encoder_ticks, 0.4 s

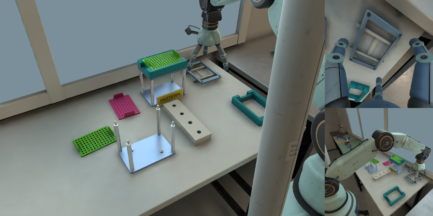R joints -2 49 62 -1 61 79, 628 23 55, 0 -1 -100, 24 -97 1, 142, tips 0 -82 147, 71 41 146, -71 41 147. Torso joints 272. Base. Camera -291 432 634, 75 -18 -64, -25 -97 -2
2023,2603,2754,2039,2743,2946,142,0,-82,147,71,41,146,-71,41,147,272,0,0,2048

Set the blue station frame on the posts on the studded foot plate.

2020,2633,2753,2038,2713,2949,142,0,-82,147,71,41,146,-71,41,146,272,0,0,2048
